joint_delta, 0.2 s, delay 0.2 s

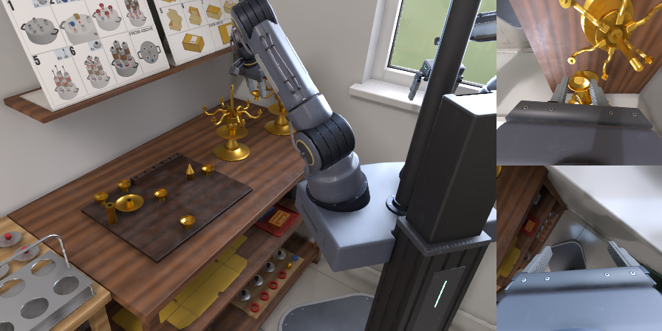R joints -9 -17 -5 130 -30 56 26, 307 -271 304, 26 -5 -97, -17 -99 0, 110. L joints 12 36 13 79 -13 57 -55, 578 220 245, 16 -28 -95, 84 54 -1, 41. Torso joints 540. Base. Camera -704 604 799, 81 -23 -54, -25 -97 3

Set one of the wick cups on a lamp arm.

R500498500501500501499500 L486633494288492573476490 B500500500
